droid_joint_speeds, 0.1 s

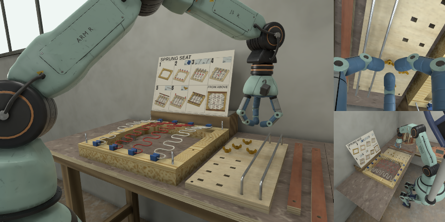R joints 37 31 74 9 68 -118, 449 -335 116, -2 5 -100, 22 98 4, 18, tips 0 -17 133, 14 9 133, -14 9 133. Torso joints 152. Base. Camera -200 -458 283, 81 56 -18, 56 -83 -4

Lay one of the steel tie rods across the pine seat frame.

[0.11, 0.29, -0.19, 0.00, -0.14, -0.35, 0.88, 0.000, 0.000, 0.000, 0.000, 0.000, 0.000, 0.000, 0.000, 0.000, 0.000, 0.000, 0.000, 0.00]
